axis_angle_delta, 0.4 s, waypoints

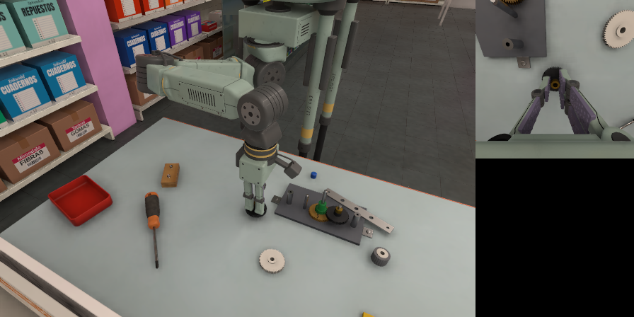R 618 224 38, 0 0 -100, 99 14 0, 15. Base. Camera 1002 440 520, -64 -45 -63, -57 82 0

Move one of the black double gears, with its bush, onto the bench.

rotation: -0.34 -0.60 -0.73 0.3; gripper: 3.0
base: 0.0 0.0 0.0
